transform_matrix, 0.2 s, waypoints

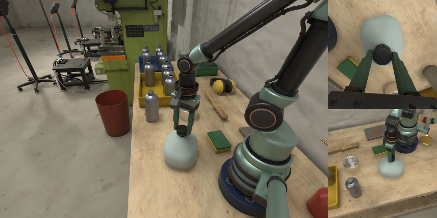R 243 20 136, 0 0 -100, 99 10 0, 38. Camera 34 391 523, 50 -64 -58, -79 -62 0
matrix: -0.104 0.995 0.003 0.243 0.995 0.104 0.000 0.020 0.000 0.003 -1.000 0.136; gripper: 0.038

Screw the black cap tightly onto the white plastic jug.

matrix: 0.383 0.924 0.003 0.240 0.924 -0.383 -0.001 0.020 0.000 0.003 -1.000 0.128; gripper: 0.000
